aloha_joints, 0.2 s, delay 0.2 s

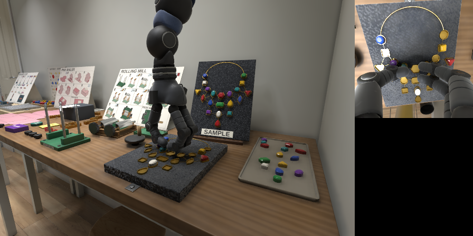R joints -5 99 -89 121 1 -24 -109, 24 -644 41, -6 -2 -100, -95 -31 6, 18, tips 0 -22 161, 15 19 160, -15 19 160. Torso joints 947. Base. Camera -388 -424 228, 84 -50 -23, -51 -86 -1
[-0.086, 1.726, -1.560, 2.113, 0.017, -0.411, -1.895, 0.12, 0.000, -0.022, 0.161, 0.015, 0.019, 0.160, -0.015, 0.019, 0.160, 0.947, 0.000, 0.000, 0.000]

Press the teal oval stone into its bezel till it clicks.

[-0.084, 1.732, -1.563, 2.142, 0.079, -0.418, -1.920, 0.12, 0.000, -0.021, 0.159, 0.015, 0.019, 0.161, -0.015, 0.018, 0.160, 0.947, 0.000, 0.000, 0.000]
